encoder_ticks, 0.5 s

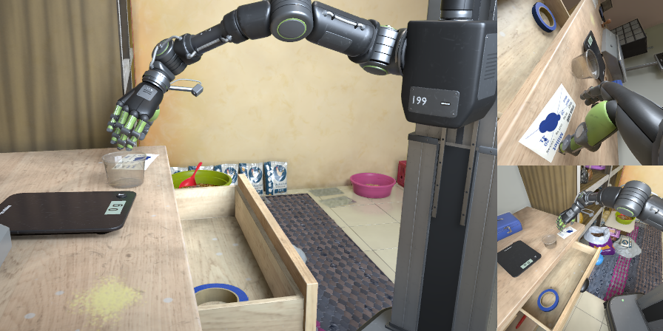R joints 115 18 -59 68 -82 65 47, 533 -498 212, 22 -34 -91, 83 56 -1, 82, tips 16 1 113, 25 98 110, 7 100 115, -11 98 111, -29 96 92. Torso joints 674. Camera 1149 438 473, -70 -66 -28, -69 73 0
3353,2249,1376,2817,1112,2786,2585,82,16,1,113,25,98,110,7,100,115,-11,98,111,-29,96,92,674

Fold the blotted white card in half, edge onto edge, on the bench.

3350,2256,1374,2805,1104,2801,2560,83,16,-2,113,25,100,110,7,103,115,-11,102,110,-29,97,91,674
